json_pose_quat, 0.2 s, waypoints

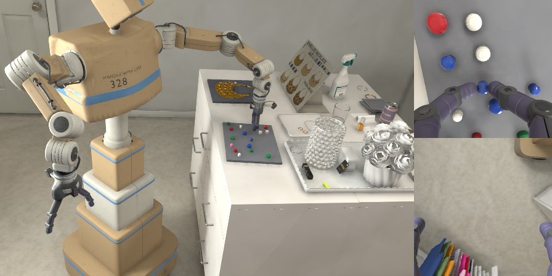R 405 -525 176, 0 0 -100, 0 100 0, 126, tips 0 -74 146, 0 74 147. L 432 486 48, 0 0 -100, 65 -76 0, 11, tips 0 14 146, 0 -14 147. Base. Camera 1188 -994 1071, -47 68 -56, 78 62 9
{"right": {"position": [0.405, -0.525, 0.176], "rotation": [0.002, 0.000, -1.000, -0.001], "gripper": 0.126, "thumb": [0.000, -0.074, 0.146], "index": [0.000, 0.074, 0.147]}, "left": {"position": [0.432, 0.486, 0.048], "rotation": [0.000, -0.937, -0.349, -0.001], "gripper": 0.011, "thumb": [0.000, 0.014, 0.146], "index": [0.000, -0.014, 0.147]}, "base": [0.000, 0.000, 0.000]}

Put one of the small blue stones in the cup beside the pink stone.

{"right": {"rotation": [0.001, 0.000, -1.000, -0.001]}, "left": {"position": [0.400, 0.513, 0.058], "rotation": [0.001, -0.932, -0.364, 0.000], "gripper": 0.000, "thumb": [0.000, 0.012, 0.145], "index": [0.000, -0.012, 0.146]}}
